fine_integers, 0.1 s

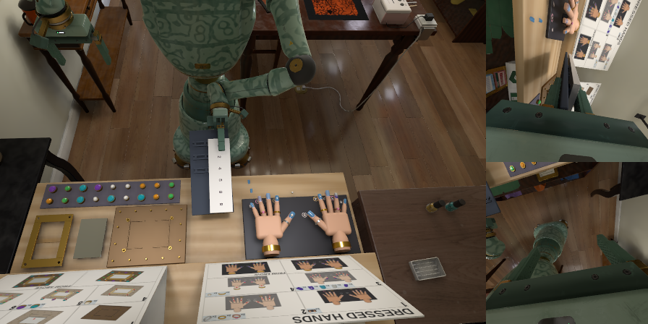R 370 -296 1133, -6 1 -100, 1 -100 -1, 110. L 517 67 898, 98 2 -21, 21 1 98, 24. Base. Camera 984 74 1682, -47 7 -88, 5 100 5
36991,-29557,113350,-31288,-193,904,11000,51706,6746,89789,13540,13828,11124,2373,0,0,0

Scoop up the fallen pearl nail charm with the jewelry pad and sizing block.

36951,-29530,113348,-31287,-192,907,11000,53237,7280,86531,12622,12959,11901,1392,-13,0,0
